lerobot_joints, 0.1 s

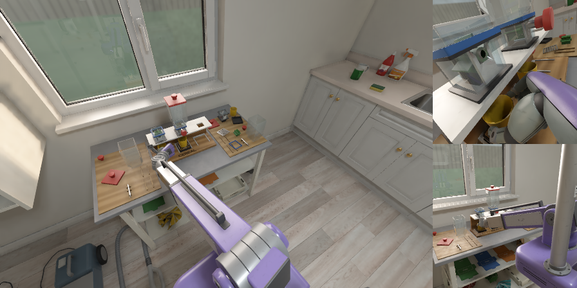R joints -4 71 150 -72 -35 156, 833 -41 84, 83 13 -55, 15 -99 0, 28, tips 16 13 122, 15 78 123, 7 32 73, -8 29 67, -17 31 59. Torso joints 692. Base. Camera 22 124 874, 58 -41 -71, -58 -82 0
{"j1.pos": -4.0, "j2.pos": 70.6, "j3.pos": 149.7, "j4.pos": -71.8, "j5.pos": -35.1, "j6.pos": 155.6, "grip.pos": 30, "thumb_x.pos": 15.6, "thumb_y.pos": 12.6, "thumb_z.pos": 122.4, "index_x.pos": 15.4, "index_y.pos": 78.1, "index_z.pos": 123.3, "middle_x.pos": 6.6, "middle_y.pos": 32.1, "middle_z.pos": 73.4, "ring_x.pos": -8.1, "ring_y.pos": 28.9, "ring_z.pos": 66.9, "little_x.pos": -17.0, "little_y.pos": 30.5, "little_z.pos": 58.7, "t1.pos": 691.5, "forward.pos": 0.0, "left.pos": 0.0, "turn_left.pos": 0.0}

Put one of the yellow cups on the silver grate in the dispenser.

{"j1.pos": -4.0, "j2.pos": 70.5, "j3.pos": 149.6, "j4.pos": -72.0, "j5.pos": -34.8, "j6.pos": 156.1, "grip.pos": 32, "thumb_x.pos": 15.7, "thumb_y.pos": 11.0, "thumb_z.pos": 122.5, "index_x.pos": 15.4, "index_y.pos": 80.1, "index_z.pos": 123.2, "middle_x.pos": 6.6, "middle_y.pos": 32.5, "middle_z.pos": 74.2, "ring_x.pos": -8.1, "ring_y.pos": 28.9, "ring_z.pos": 66.8, "little_x.pos": -16.4, "little_y.pos": 30.8, "little_z.pos": 60.2, "t1.pos": 691.4, "forward.pos": 0.1, "left.pos": 0.0, "turn_left.pos": 0.0}
